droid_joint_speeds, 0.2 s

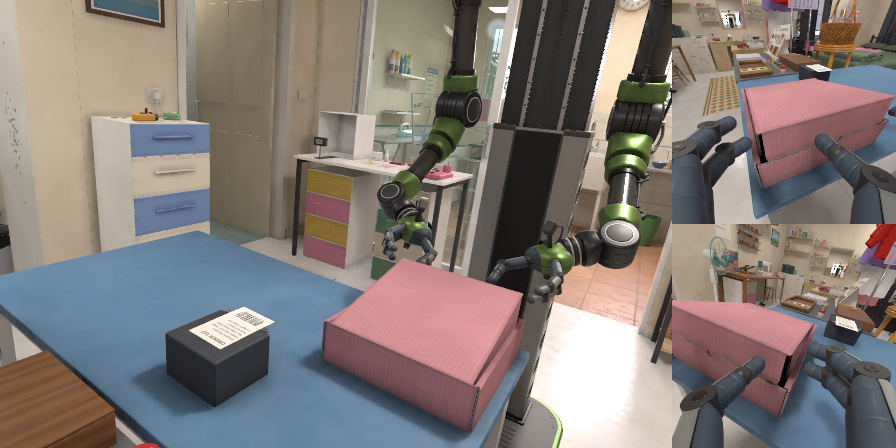R joints 12 -16 67 83 -65 -38, 425 -119 876, 91 34 -23, 40 -88 27, 43, tips 0 -29 146, 12 33 147, -12 29 147. L joints 7 -18 70 87 -64 -25, 419 101 880, 88 -34 -32, -39 -92 -9, 76, tips 0 42 145, 12 -59 147, -12 -42 146. Torso joints 822. Base. Camera 1237 244 1188, -79 -54 -28, -58 81 8

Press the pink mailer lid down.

[0.07, -0.24, 0.60, -0.48, 0.17, 0.37, 0.69, 0.000, 0.004, 0.000, 0.000, -0.004, 0.000, 0.000, -0.009, -0.004, -0.24, -0.24, 0.61, -0.34, 0.30, 0.84, 0.40, 0.000, 0.000, 0.000, 0.000, 0.000, 0.000, 0.000, 0.000, 0.000, 0.000, 0.000, 0.000, 0.00]
